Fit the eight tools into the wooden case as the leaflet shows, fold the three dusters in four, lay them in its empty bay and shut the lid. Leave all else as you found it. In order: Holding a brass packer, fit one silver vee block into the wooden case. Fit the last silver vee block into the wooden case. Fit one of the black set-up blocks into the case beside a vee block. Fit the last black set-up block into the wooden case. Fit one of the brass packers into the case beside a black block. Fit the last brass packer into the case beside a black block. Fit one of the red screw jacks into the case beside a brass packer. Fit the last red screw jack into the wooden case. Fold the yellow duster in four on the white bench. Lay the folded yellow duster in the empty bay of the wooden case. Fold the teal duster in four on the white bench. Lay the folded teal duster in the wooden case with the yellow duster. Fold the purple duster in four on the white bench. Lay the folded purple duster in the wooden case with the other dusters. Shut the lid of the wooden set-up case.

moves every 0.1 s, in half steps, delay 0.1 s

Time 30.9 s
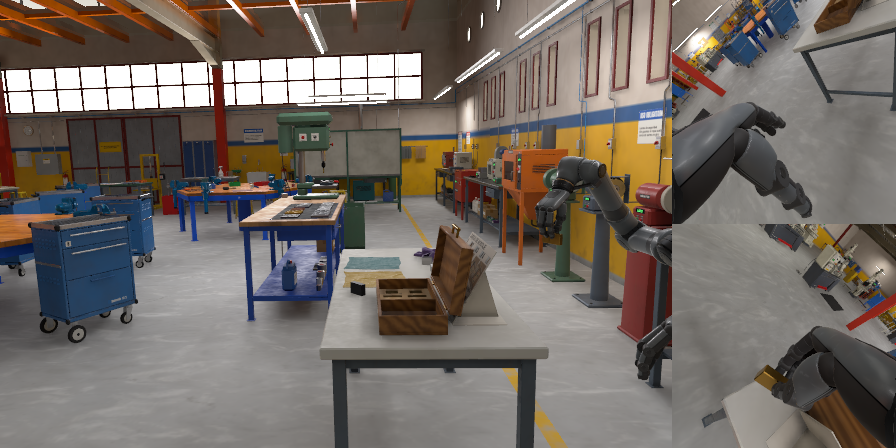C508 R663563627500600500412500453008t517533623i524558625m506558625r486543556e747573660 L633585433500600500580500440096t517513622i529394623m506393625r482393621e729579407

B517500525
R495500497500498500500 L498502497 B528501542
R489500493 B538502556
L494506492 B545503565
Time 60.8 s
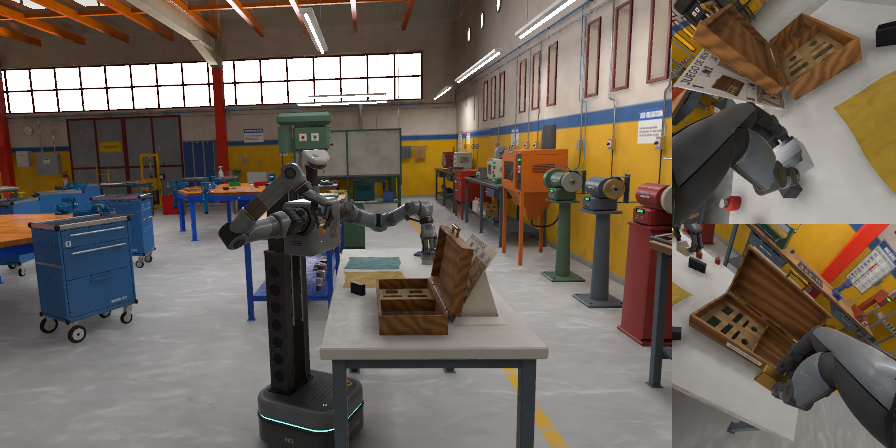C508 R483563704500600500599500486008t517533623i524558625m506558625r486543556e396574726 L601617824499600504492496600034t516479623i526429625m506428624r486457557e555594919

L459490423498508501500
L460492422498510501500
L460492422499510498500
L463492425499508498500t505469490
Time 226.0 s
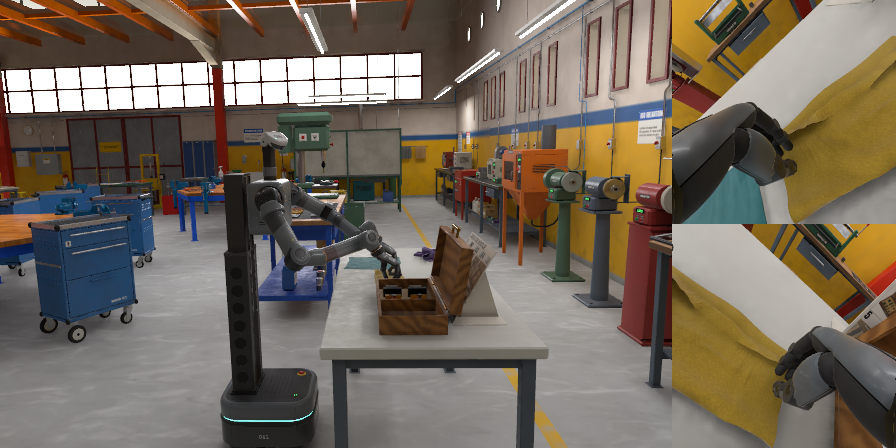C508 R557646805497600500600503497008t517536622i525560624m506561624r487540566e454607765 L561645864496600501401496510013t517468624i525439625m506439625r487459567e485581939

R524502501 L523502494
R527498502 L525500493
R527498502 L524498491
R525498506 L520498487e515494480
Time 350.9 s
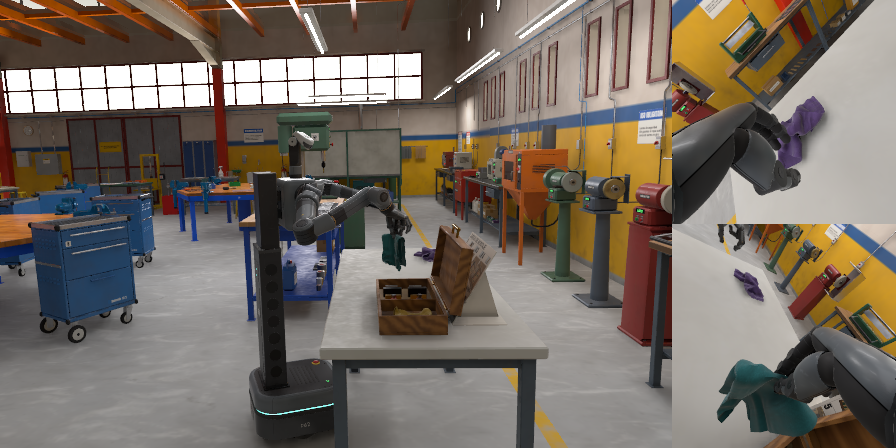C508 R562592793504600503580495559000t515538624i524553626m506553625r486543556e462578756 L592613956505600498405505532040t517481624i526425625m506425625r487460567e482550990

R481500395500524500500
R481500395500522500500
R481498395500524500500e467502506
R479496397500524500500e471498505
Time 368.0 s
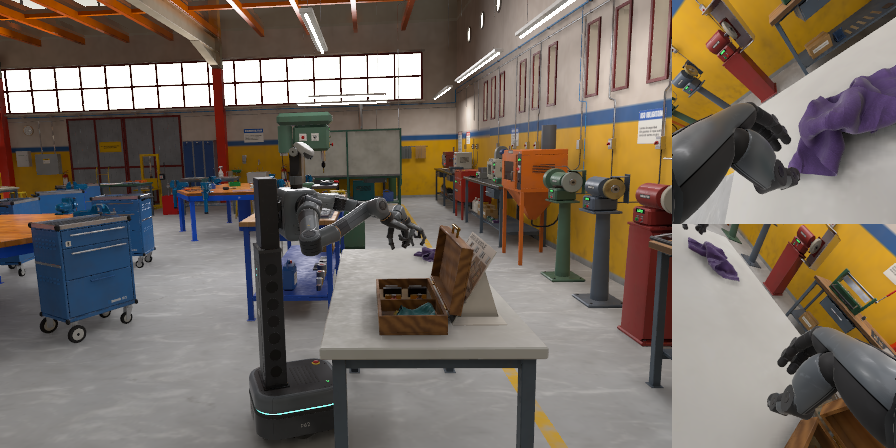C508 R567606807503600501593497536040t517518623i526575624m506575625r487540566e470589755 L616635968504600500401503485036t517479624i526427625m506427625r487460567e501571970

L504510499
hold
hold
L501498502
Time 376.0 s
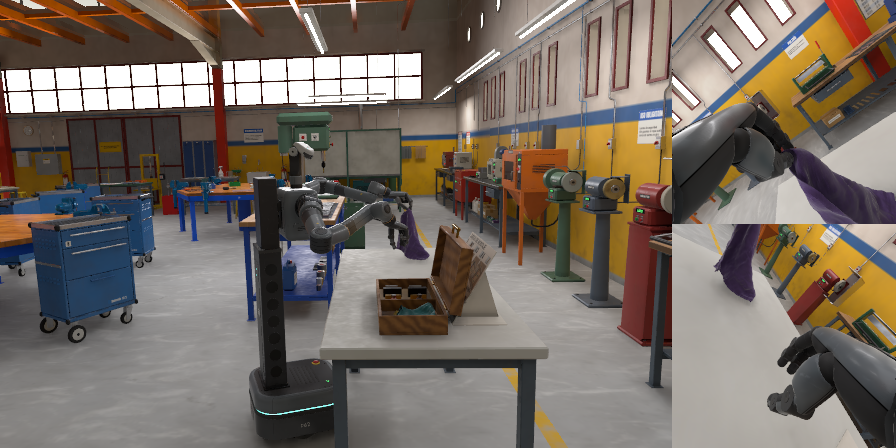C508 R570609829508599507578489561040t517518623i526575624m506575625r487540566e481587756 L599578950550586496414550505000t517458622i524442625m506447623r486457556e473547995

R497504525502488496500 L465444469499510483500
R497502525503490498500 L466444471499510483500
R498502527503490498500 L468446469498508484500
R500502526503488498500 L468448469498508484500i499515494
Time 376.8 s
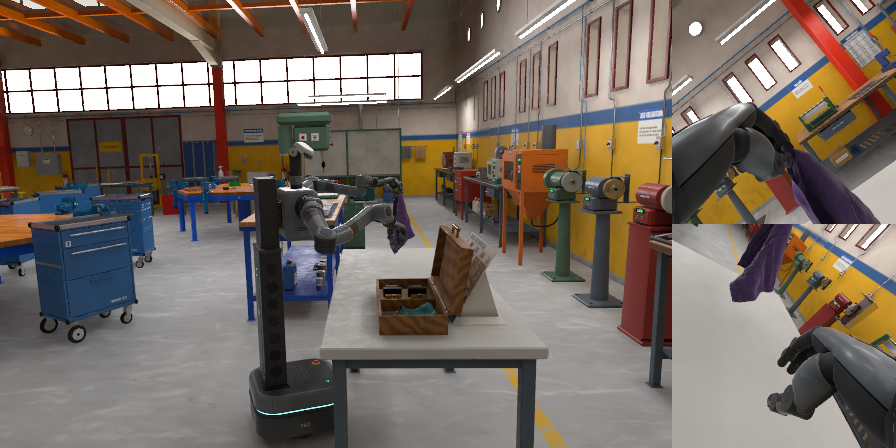C508 R570610841511599513566483573040t517518623i526575624m506575625r487540566e485588757 L586555937569571486430570514000t517457622i524442625m506447623r486457556e462546999

R502500524505490496500 L473458476498506484500
R502500522505490496500 L475464479496508485500
R499500518505492496500 L478470482496506488500
R500500516505494496500 L482476487497504490500e491502502
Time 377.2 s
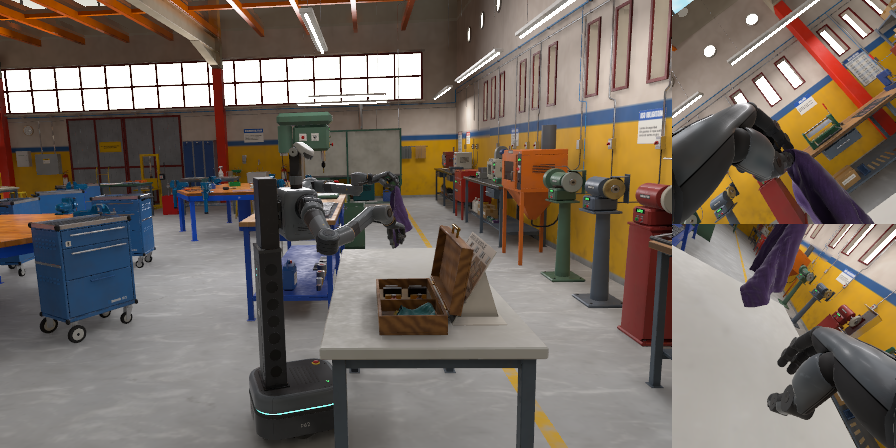C508 R570610847513598517559478578040t517518623i526575624m506575625r487540566e488589759 L579544931576562480440579515000t517457622i524442625m506447623r486457556e458548999

R500500510503496498500 L487482490498504491500
R501500504 L492488493
R500500503500498500500
L500498500499500498500
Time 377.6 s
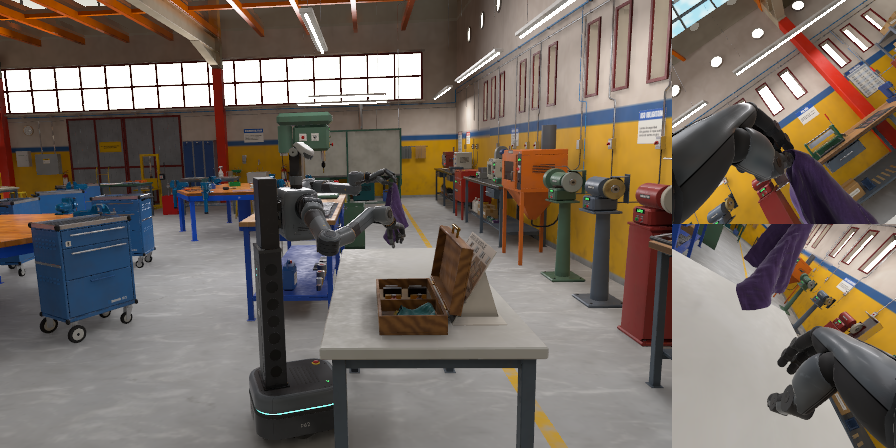C508 R570610849514597519557476579040t517518623i526575624m506575625r487540566e488590759 L577541929579558478444581516000t517457622i524442625m506447623r486457556e457548999

R500500500
hold
hold
hold
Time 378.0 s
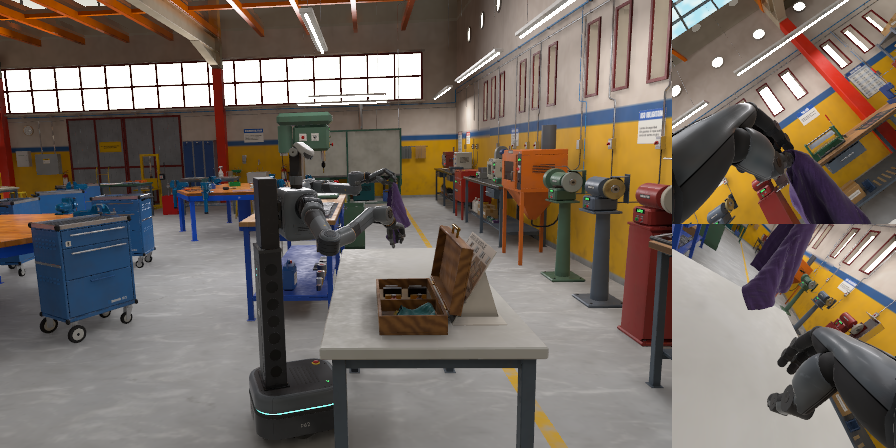C508 R570610849514597519556476579040t517518623i526575624m506575625r487540566e489590759 L577541929579557478445582515000t517457621i524442625m506447623r486457556e457549999

hold
hold
hold
hold
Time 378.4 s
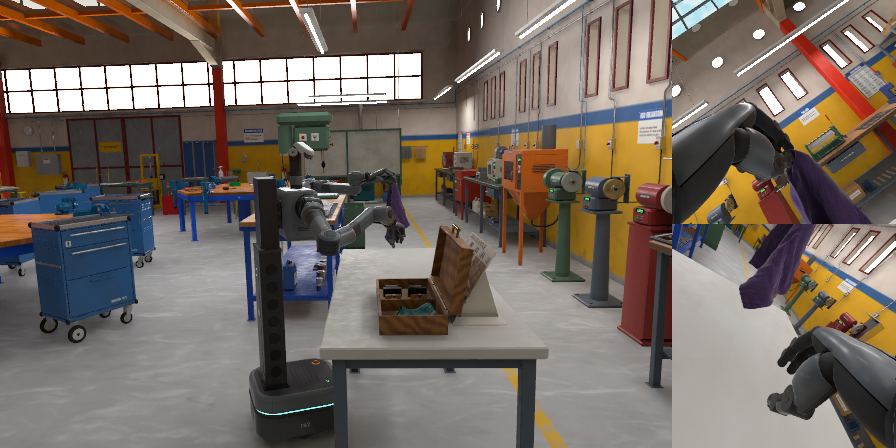C508 R570610849514597519556476579040t517518623i526575624m506575625r487540566e489590759 L577541929579557478445582515000t517457621i524442625m506447623r486457556e457549999

hold
hold
hold
hold
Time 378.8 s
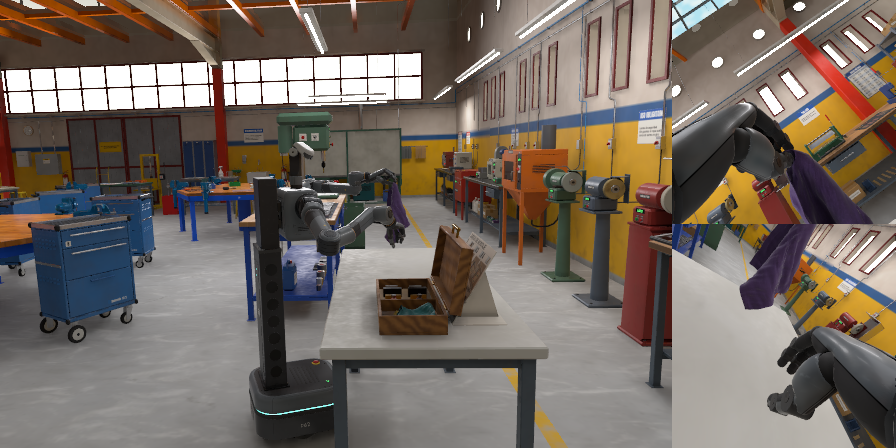C508 R570610849514597519556476579040t517518623i526575624m506575625r487540566e489590759 L577541929579557478445582515000t517457621i524442625m506447623r486457556e457549999

hold
hold
hold
hold
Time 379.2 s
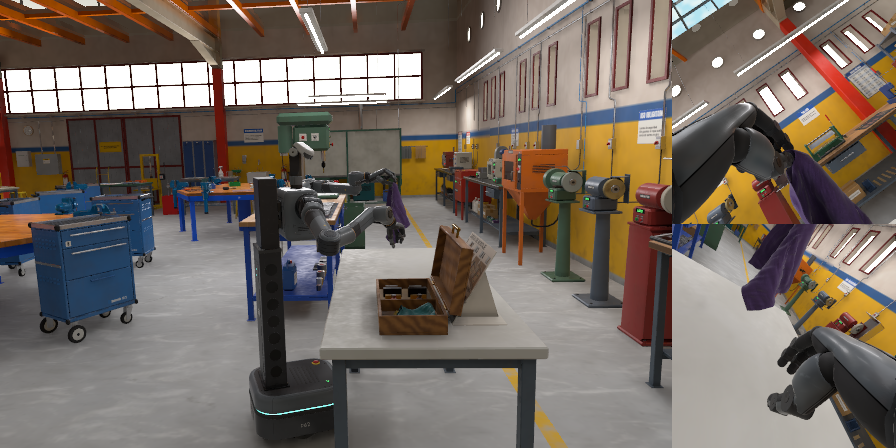C508 R570610849514597519556476579040t517518623i526575624m506575625r487540566e489590759 L577541929579557478445582515000t517457621i524442625m506447623r486457556e457549999

hold
hold
hold
hold
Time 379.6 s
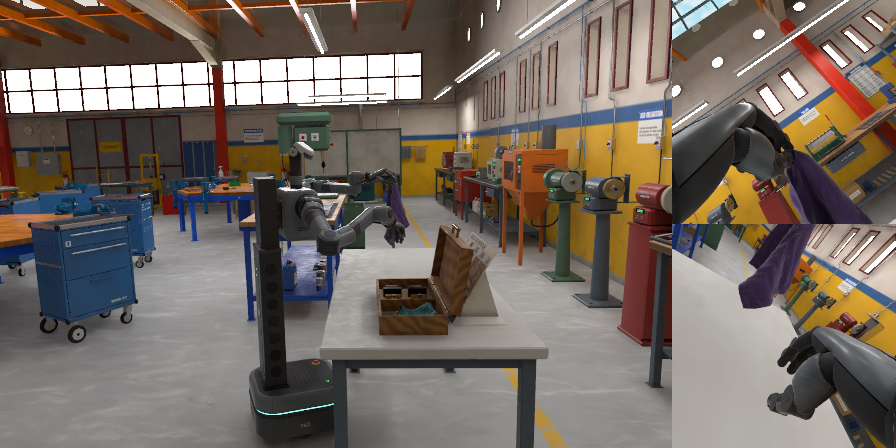C508 R570610849514597519556476579040t517518623i526575624m506575625r487540566e489590759 L577541929579557478445582515000t517457621i524442625m506447623r486457556e457549999

hold
hold
hold
hold
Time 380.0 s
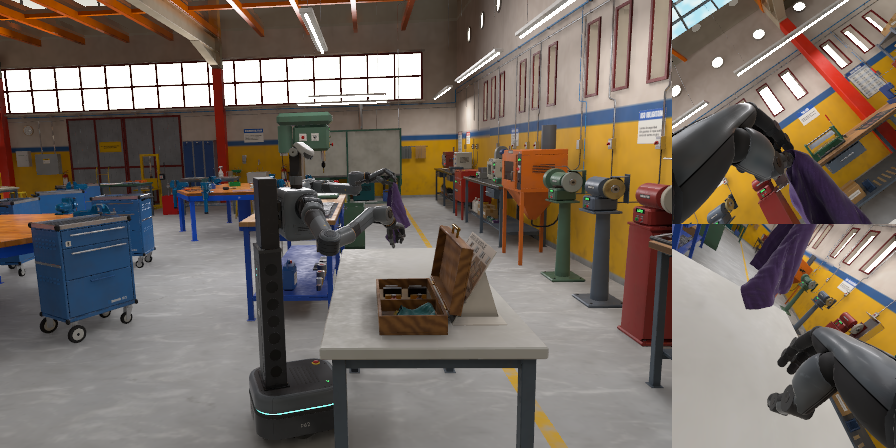C508 R570610849514597519556476579040t517518623i526575624m506575625r487540566e489590759 L577541929579557478445582515000t517457621i524442625m506447623r486457556e457549999

hold
hold
hold
hold
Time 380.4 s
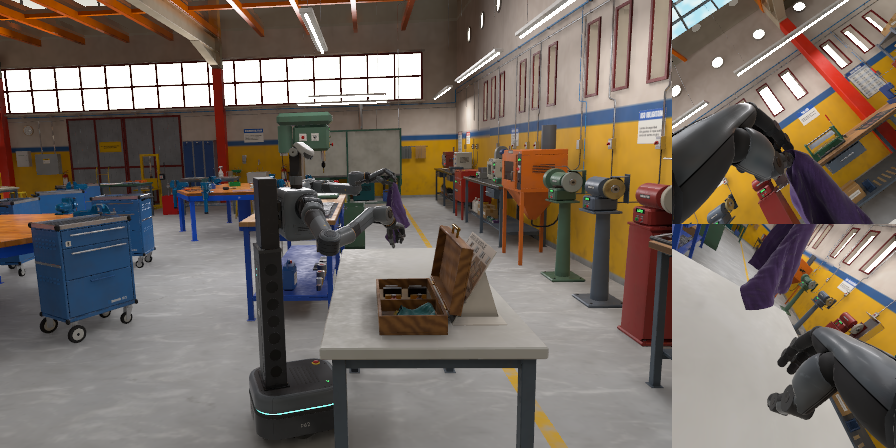C508 R570610849514597519556476579040t517518623i526575624m506575625r487540566e489590759 L577541929579557478445582515000t517457621i524442625m506447623r486457556e457549999

hold
hold
hold
hold
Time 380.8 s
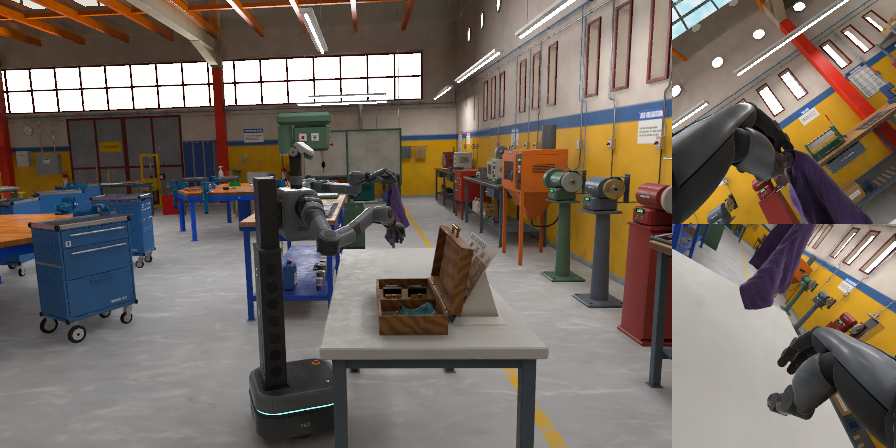C508 R570610849514597519556476579040t517518623i526575624m506575625r487540566e489590759 L577541929579557478445582515000t517457621i524442625m506447623r486457556e457549999

hold
hold
hold
hold
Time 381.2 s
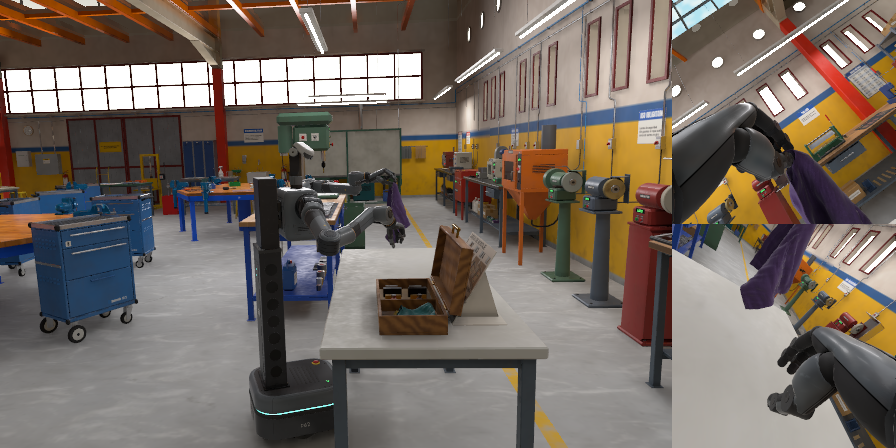C508 R570610849514597519556476579040t517518623i526575624m506575625r487540566e489590759 L577541929579557478445582515000t517457621i524442625m506447623r486457556e457549999

hold
hold
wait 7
R499498508t500505500i500497500m500496500
R496498521497498500500t500506500i500496500m500495500
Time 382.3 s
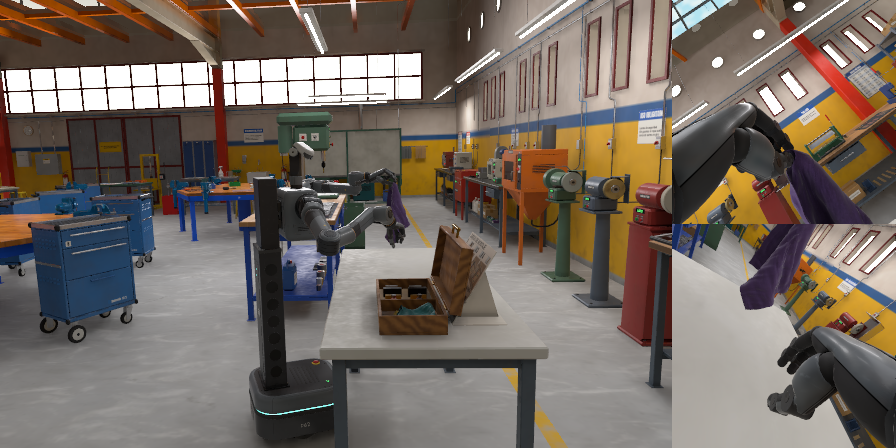C508 R570610849514597519556476579040t517518623i526575624m506575625r487540566e489590759 L577541929579557478445582515000t517457621i524442625m506447623r486457556e457549999

R496496539493498498500i500496500m500495500 L500500500
R495492555490498497500i500496500
R492490570490496497500t501505499i500498500m500497499
R490490577488494497500t500501500m500499500
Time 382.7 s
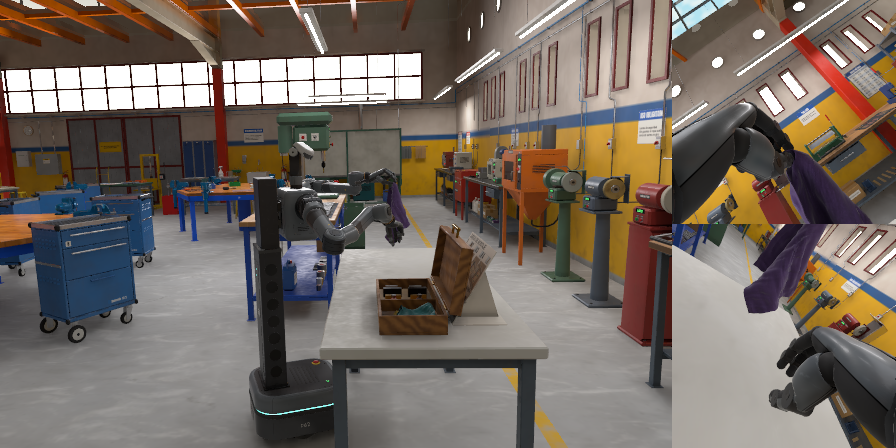C508 R569609858515598514555480581029t517524623i526570624m506569625r487540566e499589763 L577541929579557478445582515000t517457621i524442625m506447623r486457556e458549999

R489490583488494497500t500505499i500498500m500497499
R489490583488496497500t501512497i500494499m500494498r500500497
R491490582488496497500t500498500i500499500m500501500r500500501
R490490580489494496500t500495501r500500501
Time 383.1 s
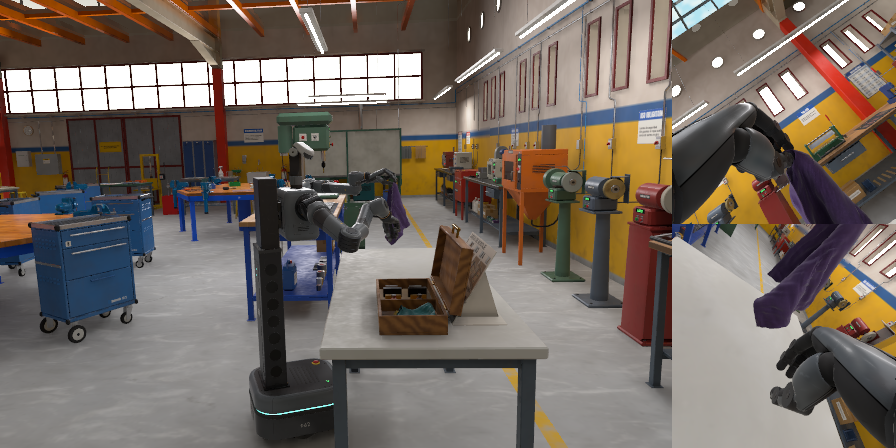C508 R567607876516599505551487585016t517532622i525566624m506565623r487540565e517590775 L577541929579557478445582515000t517457621i524442625m506447623r486457556e457549999

R485488578488492492500i500503501
R480486575488492489500
R472484568488490484500
R466484563487488480500
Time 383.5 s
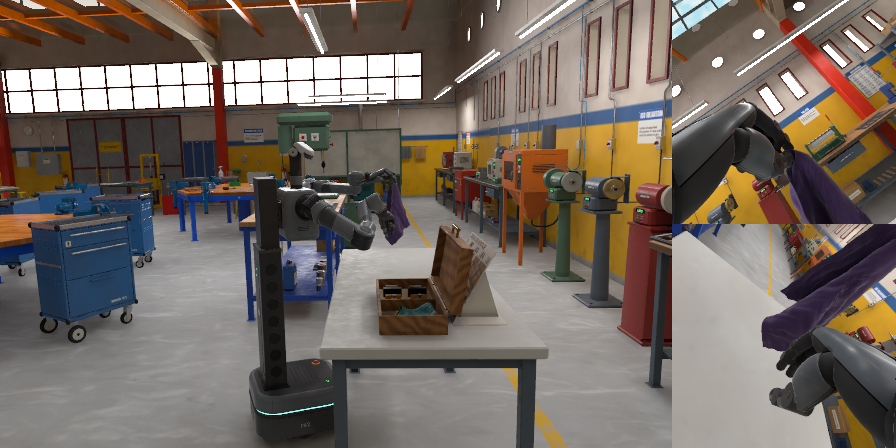C508 R564605890521598498547492588027t517525623i526569625m506569624r487540567e526591787 L577541929579557478445582515000t517457621i524442625m506447623r486457556e457549999

R462482558486486476500
R460482555486484473500
R458482554486484473500
R458482554486484473500
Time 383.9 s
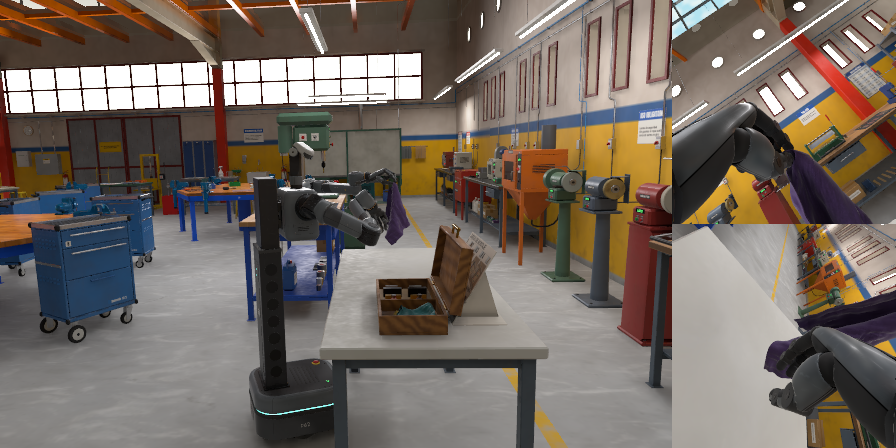C508 R557601903539592490536494593027t517525623i526569625m506569624r487540567e535589801 L577541929579557478445582515000t517457621i524442625m506447623r486457556e457549999

R460482552486484473500
R463484550488484472500
R473486547490484472500
R482488542492484471500
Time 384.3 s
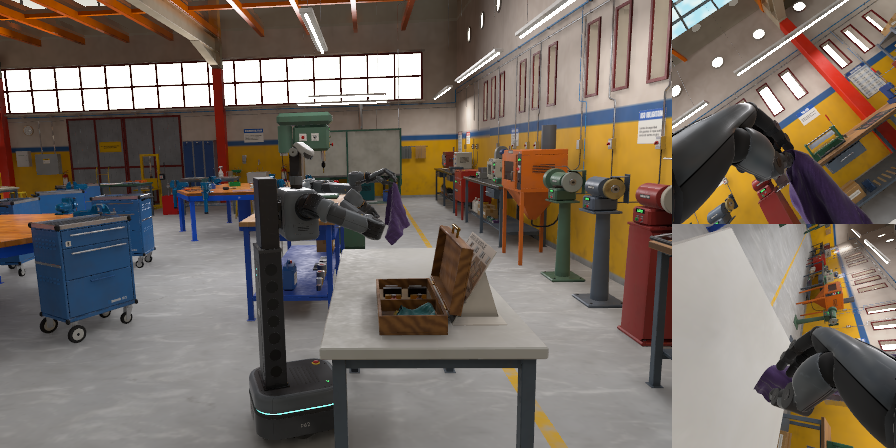C508 R549597914558580487524498597027t517525623i526569625m506569624r487540567e540585815 L577541929579557478445582515000t517457621i524442625m506447623r486457556e458549999

R494492538494486469500
R503494533496488470500
R508496532498486468500
R509496531498486468500
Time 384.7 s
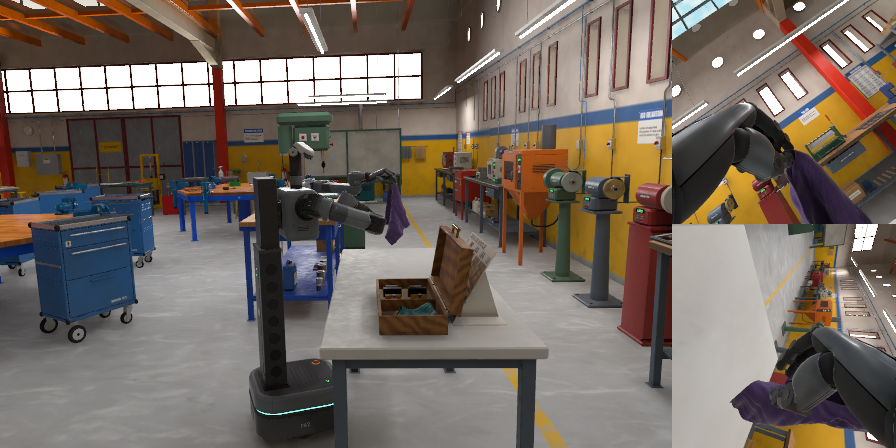C508 R548594923576565490514499599027t517525623i526569625m506569624r487540567e542581823 L577541929579557478445582515000t517457621i524442625m506447623r486457556e457549999

R511496530498488468500
R510496528498488468500
R510498525498488471500
R510498523498490476500
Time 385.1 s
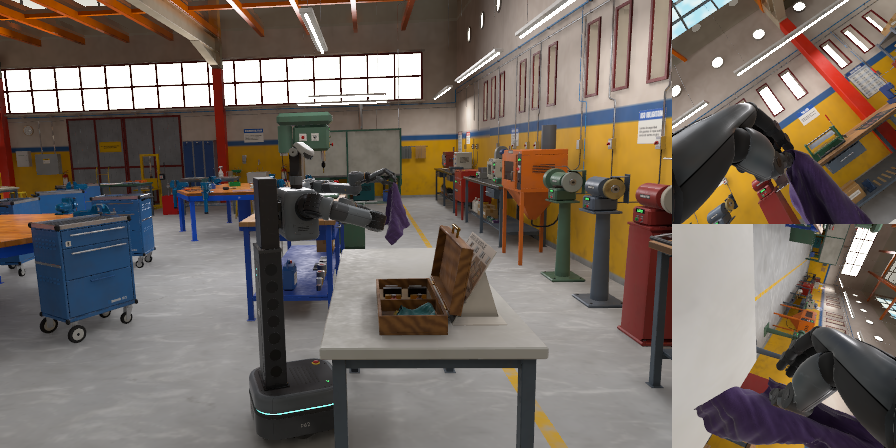C508 R551593931591542498503499600027t517525623i526569625m506569624r487540567e543578826 L577541929579557478445582515000t517457621i524442625m506447623r486457556e457549999

R505498516499492483500e504486505
R503500510498494488500
hold
hold
